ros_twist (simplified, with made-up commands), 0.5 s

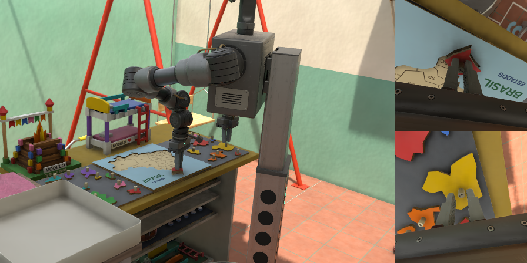R 164 -431 53, 0 0 -100, -55 -84 0, 21. L 284 -19 49, 0 1 -100, 19 98 1, 11. Base. Camera -234 1707 798, 24 -92 -31, -96 -27 7

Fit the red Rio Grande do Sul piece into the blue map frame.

right_twist: {linear: {x: -0.004, y: 0.003, z: -0.014}, angular: {x: 0.00, y: 0.00, z: 0.00}}
right_gripper: {position: 0.021}
left_twist: {linear: {x: -0.002, y: -0.001, z: -0.003}, angular: {x: 0.00, y: 0.00, z: 0.00}}
left_gripper: {position: 0.000}
cmd_vel: {linear: {x: 0.000, y: 0.000}, angular: {z: 0.000}}
